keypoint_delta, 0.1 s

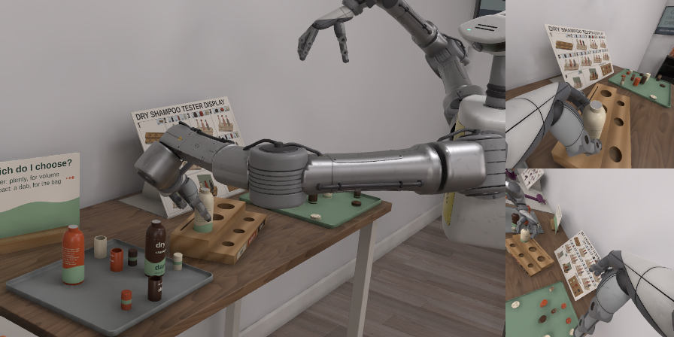R 220 221 1911, 0 100 0, -100 0 2, 104, tips 9 -10 133, 25 112 135, 6 113 135, -11 113 131. L -79 554 1506, 59 77 24, 38 0 -93, 57, tips 13 -14 134, 25 -87 135, 7 -87 135, -11 -46 66. Base. Camera 1497, 2 28 96, 100 -7 0

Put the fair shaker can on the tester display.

R500500500t500500500i500500500m500500500r500500500 L515488505473521487469521494t500500500i500499500m500500500r500501504 B500500500
